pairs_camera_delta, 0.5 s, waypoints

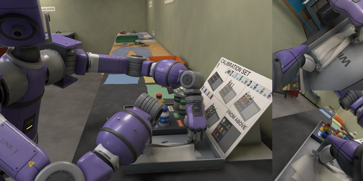R 22 196 739, 3 93 35, -4 -35 93, 0, tips 19 49 120, 18 61 124, 4 43 123, -13 49 121. L 202 184 756, 2 88 48, -5 -48 88, 0, tips 15 -47 123, 22 -50 126, 3 -45 124, -12 -47 122. Base. Camera 480, -3 -93 -36

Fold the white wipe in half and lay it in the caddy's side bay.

R: position x=-1 y=-2 z=+26 rotation rx=+0.0 ry=+0.1 rz=+0.0 thumb thumb_x=+2 thumb_y=+26 thumb_z=-17 index index_x=+2 index_y=-20 index_z=-8 middle middle_x=+1 middle_y=-9 middle_z=-5 ring ring_x=+0 ring_y=+0 ring_z=+0 | L: position x=-1 y=-3 z=+27 rotation rx=+0.0 ry=+0.0 rz=-0.1 thumb thumb_x=+6 thumb_y=-37 thumb_z=-24 index index_x=-5 index_y=+27 index_z=-15 middle middle_x=+2 middle_y=+11 middle_z=-6 ring ring_x=+0 ring_y=+0 ring_z=+0 | base forward=+0 left=+0 turn_left=+0.0
